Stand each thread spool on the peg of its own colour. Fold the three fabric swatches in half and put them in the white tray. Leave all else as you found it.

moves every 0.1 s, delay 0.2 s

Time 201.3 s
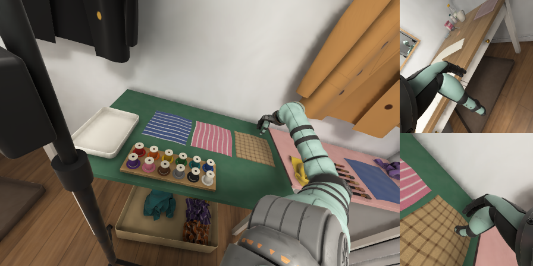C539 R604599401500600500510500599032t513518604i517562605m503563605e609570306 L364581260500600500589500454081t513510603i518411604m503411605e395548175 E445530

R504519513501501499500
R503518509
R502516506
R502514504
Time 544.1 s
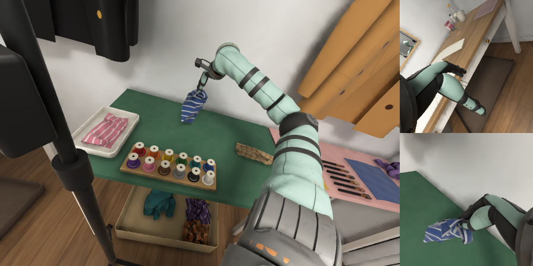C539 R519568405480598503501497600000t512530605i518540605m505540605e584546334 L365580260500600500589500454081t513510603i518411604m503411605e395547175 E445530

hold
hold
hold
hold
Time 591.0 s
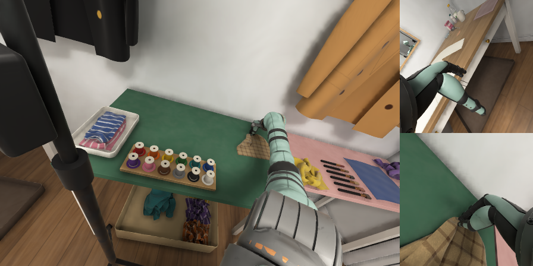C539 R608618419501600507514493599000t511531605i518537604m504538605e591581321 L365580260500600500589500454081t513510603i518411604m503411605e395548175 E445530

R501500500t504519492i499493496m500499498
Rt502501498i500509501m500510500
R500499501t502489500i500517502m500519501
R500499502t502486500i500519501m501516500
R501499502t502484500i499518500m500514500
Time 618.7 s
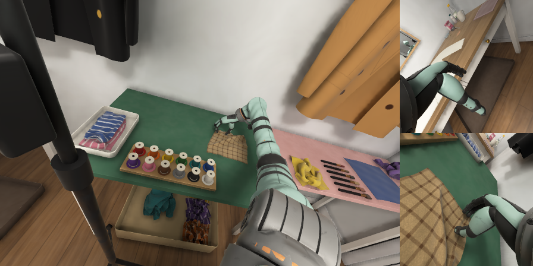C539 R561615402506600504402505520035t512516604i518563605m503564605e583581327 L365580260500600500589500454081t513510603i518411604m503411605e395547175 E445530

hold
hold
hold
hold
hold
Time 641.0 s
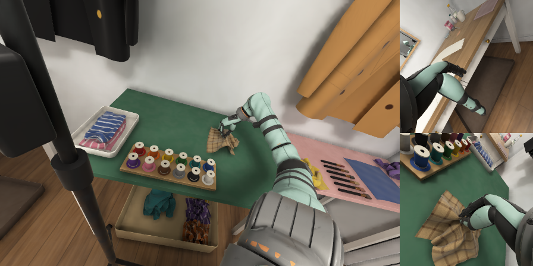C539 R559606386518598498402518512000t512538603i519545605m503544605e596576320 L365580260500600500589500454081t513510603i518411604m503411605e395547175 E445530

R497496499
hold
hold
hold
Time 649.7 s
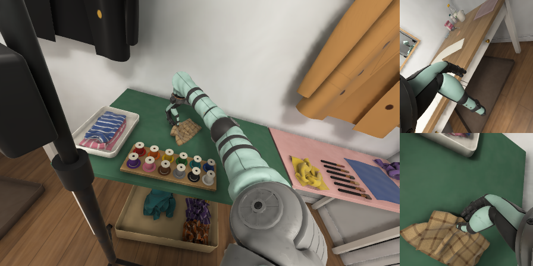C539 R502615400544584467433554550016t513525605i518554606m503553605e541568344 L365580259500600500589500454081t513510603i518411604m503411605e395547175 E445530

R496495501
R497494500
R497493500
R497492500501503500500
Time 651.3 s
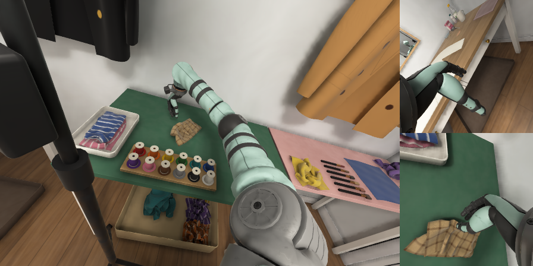C539 R500603401531589467454544577016t513525605i518554606m503553605e547564344 L365580259500600500589500454081t513510603i518411604m503411605e395547175 E445530

hold
R501498498500501500500t500498500i500502500m500502500
R505496497502505500500t500493500i500508500m500508500
R509494496504509501500t500487500i500513500m500513500
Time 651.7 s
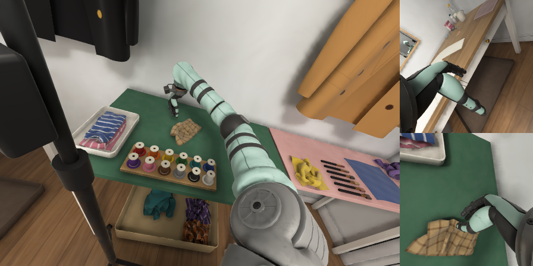C539 R500603401530589467455544578016t513525605i518554606m503553605e547564344 L365580260500600500589500454081t513510603i518411604m503411605e395547175 E445530

R510495495505511501500t500483500i500516500m500517500
R511497494505512501500
R511497495505512501500
R511497495505513501500
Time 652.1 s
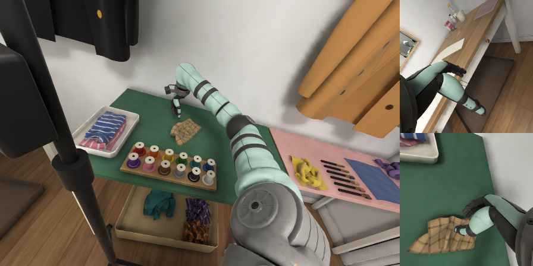C539 R503602400525592469466539586044t513512605i518568606m503568606e556563343 L365580259500600500589500454081t513510603i518411604m503411605e395547175 E445530

R510498495505513500500e511501497
R510498495505512500500
R511498495505512501500
R511498495505513501500
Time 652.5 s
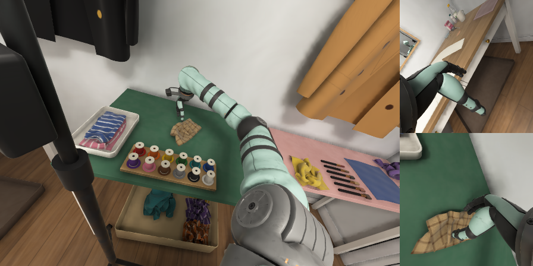C539 R507602398518594472483531593053t513506605i518571606m503572605e562562342 L365580259500600500589500454081t513510603i518411604m503411605e395547175 E445530

R510498495505513501500
R510498495505513501500
R510498495505512500500
R510498495505512500500
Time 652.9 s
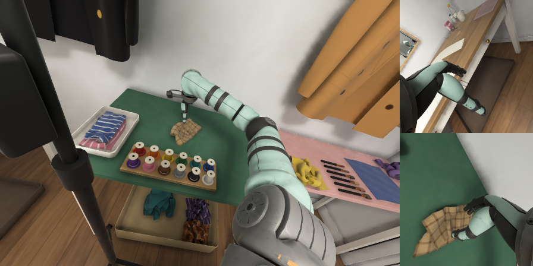C539 R511602397512596476499524597053t513506605i518571606m503572605e567559341 L365580259500600500589500454081t513510603i518411604m503411605e395547175 E445530

R509499495505512501500
R509499496504512501500
R508500496504512500500
R507501495505512500500
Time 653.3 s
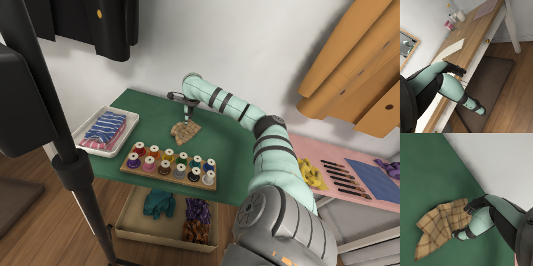C539 R515603395507598482520516597053t513506605i518571606m503572605e572555340 L365580259500600500589500454081t513510603i518411604m503411605e395547175 E445530

R507501495505511501500
R507501496504511501500
R506502497504511500500
R505502496504510500500
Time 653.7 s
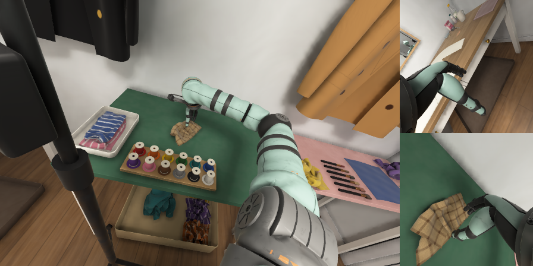C539 R518604394503599488537510593053t513506605i518571606m503572605e574553339 L365580260500600500589500454081t513510603i518411604m503411605e395547175 E445530

R505502496504509501500
R505501497504509501500
R504501497504509500500
R503501497504508500500
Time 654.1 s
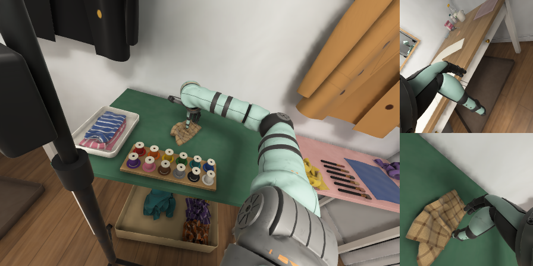C539 R520605394501600493549505587053t513506605i518571606m503572605e574553339 L365580260500600500589500454081t513510603i518411604m503411605e395547175 E445530

R502501498503507500500
R502500498502507501500
hold
R501498499501501500500
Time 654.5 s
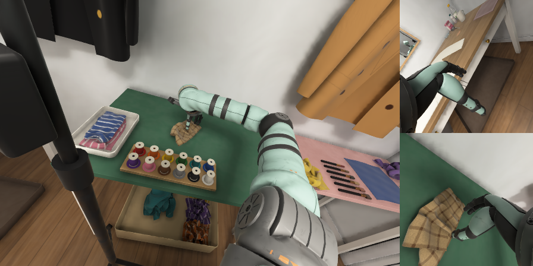C539 R521607393500600499561501580053t513506605i518571606m503572605e573553339 L365580260500600500589500454081t513510603i518411604m503411605e395547175 E445530

R501498499
hold
hold
R501500498
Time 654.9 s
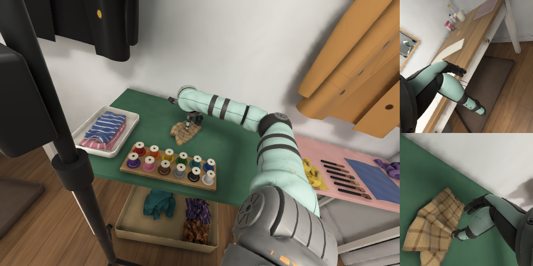C539 R521607393500600500562500578053t513506605i518571606m503572605e573553339 L365580260500600500589500454081t513510603i518411604m503411605e395547175 E445530

R500501498
R500503498
R500504498
R500506497
R500507497
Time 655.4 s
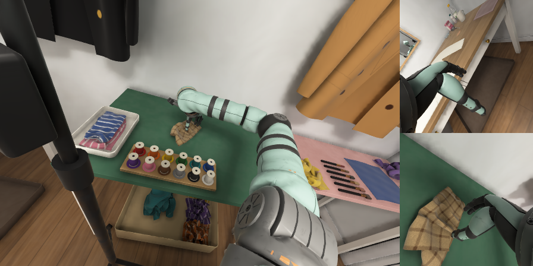C539 R521608393500600500562500578053t513506605i518571606m503572605e573554339 L365580260500600500589500454081t513510603i518411604m503411605e395547175 E445530

R500507498
R500507499
R500507499
R501507498
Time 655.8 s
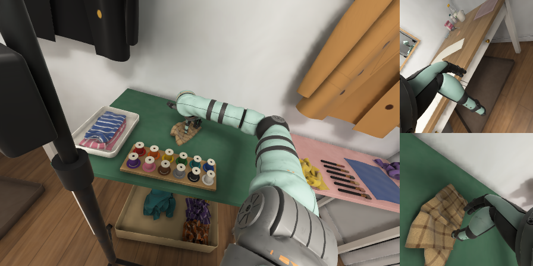C539 R521612392500600500562500578053t513506605i518571606m503572605e573556339 L365580260500600500589500454081t513510603i518411604m503411605e395547175 E445530

R501506498
R500505499
R500503499
R500502499
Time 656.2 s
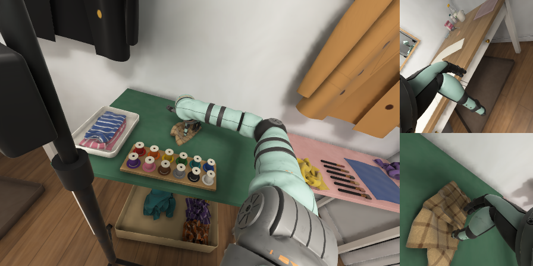C539 R521616392500600500562500578053t513506605i518571606m503572605e572559339 L365580260500600500589500454081t513510603i518411604m503411605e395547175 E445530

hold
hold
hold
hold
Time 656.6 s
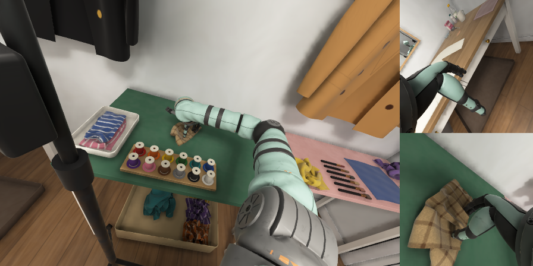C539 R521618392500600500562500578053t513506605i518571606m503572605e572560339 L365580260500600500589500454081t513510603i518411604m503411605e395547175 E445530

hold
R501499499
R501500499
R501500498
R501500498
hold
R500500499
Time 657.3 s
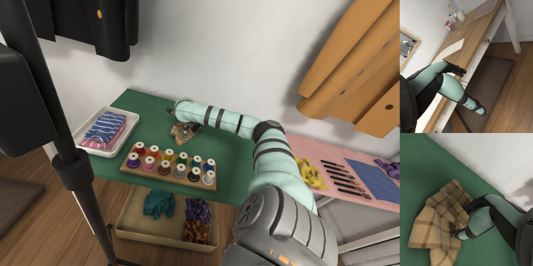C539 R521618392500600501562500578053t513506605i518572606m504572605e572560339 L365580259500600500589500454081t513510603i518411604m503411605e395547175 E445530

hold
R501500499m500499500
hold
Rt500501499
Rt500497499i500505499m500504500
R500500498t500490499i500512499m500511500
R499500497t500485500i500519498m500519500
R499500497t500486499i500516498m500522499
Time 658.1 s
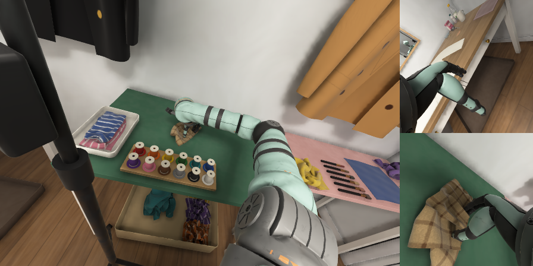C539 R521618392500600501562500578055t513505604i518573605m504573605e572560339 L365580260500600500589500454081t513510603i518411604m503411605e395547175 E445530

R499500497t500491499i500507499m500520498
R499500497m500514497
R499499497i500498501
R498498496m500502500
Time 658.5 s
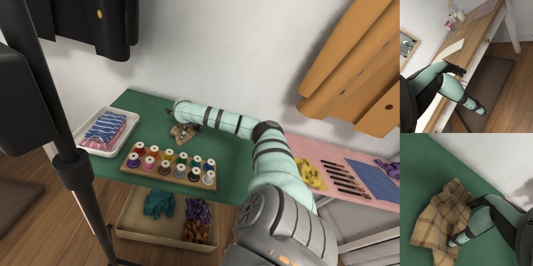C539 R520619391500600500562500578081t513490603i518590604m503597604e572561339 L365580260500600500589500454081t513510603i518411604m503411605e395547175 E445530

R498498496m500494502
R499498497m500491502
R499498497m500491502
R499499496m500493501
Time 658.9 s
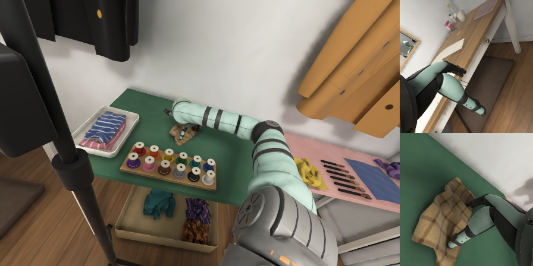C539 R519619390500600500562500578081t513489603i518589604m503596604e571561339 L365580260500600500589500454081t513510603i518411604m503411605e395547175 E445530

R499499496m500494501
R499499496
R498499497m500495501
Rm500495501
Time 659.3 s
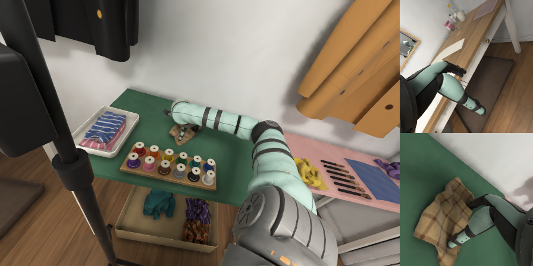C539 R518619389500600501562499578081t513490603i518589604m504591604e571561340 L365580260500600500589500454081t513510603i518411604m503411605e395547175 E445530

hold
Rm500495502
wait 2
Rm500495501
hold
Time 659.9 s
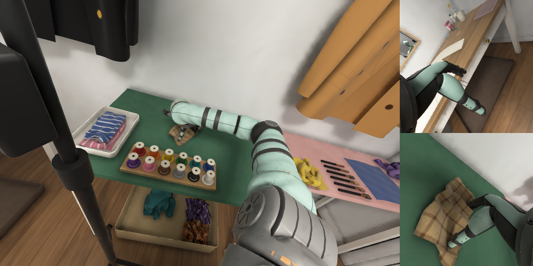C539 R518619389500600501562499578081t513490603i518589604m503590605e571561340 L365580260500600500589500454081t513510603i518411604m503411605e395547175 E445530

R500497499500500500500m500494501
R500494499
R500492498499500501500
R501490498m500502499
R501491499m500504499
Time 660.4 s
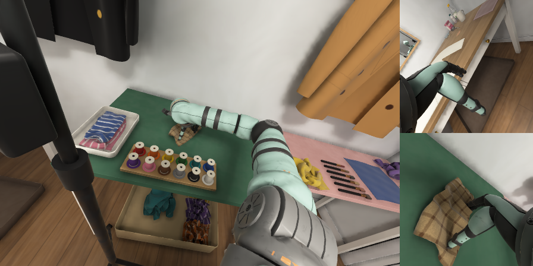C539 R518617389501600501562499578081t513489603i518589604m503585606e571561340 L365580260500600500589500454081t513510603i518411604m503411605e395547175 E445530

hold
Rm500503500
hold
Rm500501500
R501498499t500510501i500495501m500494499
